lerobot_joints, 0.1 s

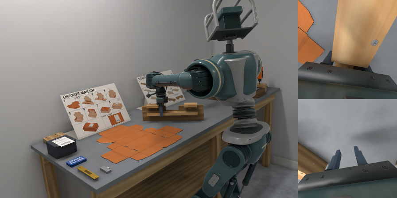R joints 85 63 -86 96 -92 90 -151, 470 -352 149, 0 0 -100, 7 -100 0, 40. L joints 86 2 -104 58 -86 76 -89, 535 -15 61, 0 -1 -100, 56 -83 0, 58. Torso joints 416. Base. Camera -598 1180 590, 70 -67 -25, -70 -71 -8
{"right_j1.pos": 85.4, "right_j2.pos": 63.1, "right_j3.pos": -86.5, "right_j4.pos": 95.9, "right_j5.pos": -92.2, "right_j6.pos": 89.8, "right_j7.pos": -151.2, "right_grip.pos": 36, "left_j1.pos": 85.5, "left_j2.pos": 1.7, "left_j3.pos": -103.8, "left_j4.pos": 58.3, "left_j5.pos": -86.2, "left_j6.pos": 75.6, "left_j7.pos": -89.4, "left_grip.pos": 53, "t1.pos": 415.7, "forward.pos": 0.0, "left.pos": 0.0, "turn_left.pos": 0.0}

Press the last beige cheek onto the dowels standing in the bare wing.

{"right_j1.pos": 85.4, "right_j2.pos": 63.1, "right_j3.pos": -86.5, "right_j4.pos": 95.9, "right_j5.pos": -92.2, "right_j6.pos": 89.8, "right_j7.pos": -151.2, "right_grip.pos": 36, "left_j1.pos": 85.5, "left_j2.pos": 1.7, "left_j3.pos": -103.8, "left_j4.pos": 58.3, "left_j5.pos": -86.2, "left_j6.pos": 75.6, "left_j7.pos": -89.4, "left_grip.pos": 62, "t1.pos": 415.7, "forward.pos": 0.0, "left.pos": -0.1, "turn_left.pos": 0.0}
